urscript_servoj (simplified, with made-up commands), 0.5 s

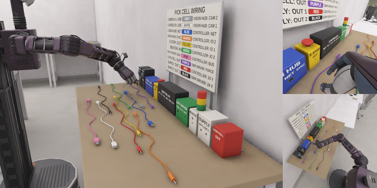R joints 91 40 -109 85 43 -74 147, 647 -258 89, 51 13 -85, 23 -97 -1, 12, tips 13 22 104, 13 57 106, 5 37 63, -8 34 55, -18 33 50. Torso joints 659. Base. Camera 381 -1485 417, 23 93 -30, 97 -24 -2
servoj([1.5916, 0.6957, -1.9078, 1.4760, 0.7589, -1.2926, 2.5678])
rq_move(217)
set_thumb([0.013, 0.022, 0.104])
set_index([0.013, 0.057, 0.106])
set_middle([0.005, 0.037, 0.063])
set_ring([-0.008, 0.034, 0.055])
set_little([-0.018, 0.033, 0.050])
set_torso([0.659])
set_base([0.000, 0.000, 0.0000])

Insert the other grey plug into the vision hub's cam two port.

servoj([1.5917, 0.6937, -1.9078, 1.4752, 0.7592, -1.2939, 2.5682])
rq_move(218)
set_index([0.013, 0.056, 0.106])
set_little([-0.018, 0.033, 0.049])
set_base([-0.014, -0.125, 0.0693])
